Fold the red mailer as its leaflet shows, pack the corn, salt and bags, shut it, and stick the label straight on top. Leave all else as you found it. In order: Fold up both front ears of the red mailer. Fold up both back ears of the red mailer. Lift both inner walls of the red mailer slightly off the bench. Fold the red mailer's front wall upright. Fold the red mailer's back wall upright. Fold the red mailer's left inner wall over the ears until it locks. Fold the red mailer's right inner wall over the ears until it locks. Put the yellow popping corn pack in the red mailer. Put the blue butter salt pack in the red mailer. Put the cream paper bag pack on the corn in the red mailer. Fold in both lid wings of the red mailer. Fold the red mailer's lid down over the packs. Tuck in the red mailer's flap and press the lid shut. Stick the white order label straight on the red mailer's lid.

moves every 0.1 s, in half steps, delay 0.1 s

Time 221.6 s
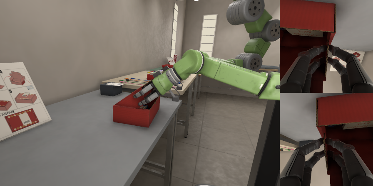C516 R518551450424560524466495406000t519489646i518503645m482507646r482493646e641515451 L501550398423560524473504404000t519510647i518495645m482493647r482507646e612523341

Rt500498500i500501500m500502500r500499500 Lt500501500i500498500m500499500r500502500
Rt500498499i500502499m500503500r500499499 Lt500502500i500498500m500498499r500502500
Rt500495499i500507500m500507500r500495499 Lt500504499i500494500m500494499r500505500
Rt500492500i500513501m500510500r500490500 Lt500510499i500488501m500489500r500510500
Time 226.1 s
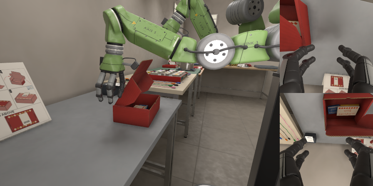C516 R521500444446582521469504405099t518442647i518558647m482558647r482442647e606504443 L475544382491600502472499404059t519538647i518462647m482462647r482538646e553502363

R458532431 L492506512496500486500
R454546457 L496504511498500490500
R458554488 L498500505498500496500
R480556500497500499500
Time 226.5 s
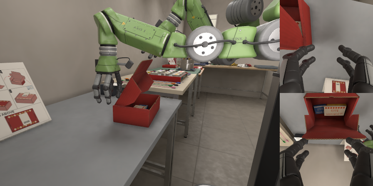C516 R511506429445582517471501404099t518442647i518558647m482558647r482442647e600506439 L473545384500600500472500404059t519538647i518462647m482462647r482538646e546498365

R514558498496500495500
R544558491497500493500e535528511 L504498500500500500500
R563558485495500489500t500501500
R568558481494498487500 L502498505
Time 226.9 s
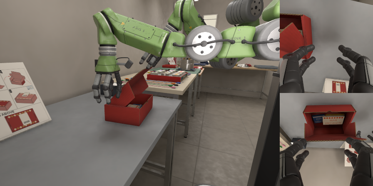C516 R513518428448584516471500404100t518441647i518558647m482558647r482442647e604511440 L473545385500600500472500404059t519538647i518462647m482462647r482538646e546498365

R566560481495498485500 L505494517
R561566484495500483500m500500499 L515492539
R553568485495500483500 L525488566
R544572487495500483500 L533494584
